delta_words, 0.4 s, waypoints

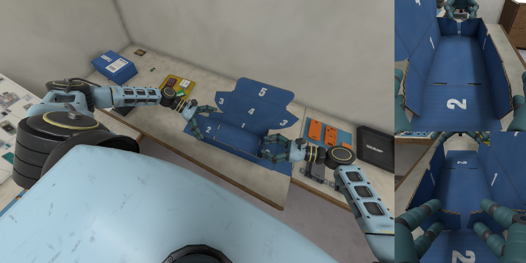R 299 539 203, -81 46 36, 41 -1 91, 50, tips 18 -33 131, 19 33 131, -19 27 131, -19 -33 131. L 53 533 314, 83 41 -37, -41 0 -91, 112, tips 19 83 121, 19 -79 124, -19 -81 122, -19 80 123. Base. Head 29 63. Camera 600, 0 89 46, 100 0 0

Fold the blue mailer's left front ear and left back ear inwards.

R right 1 down 10 away 1 tipnear 2 open 26t499497501i500523499m500507501r500495500 L up 1 away 1 tipleft 1t500489505i500511505m500514508r500489505 B500500500
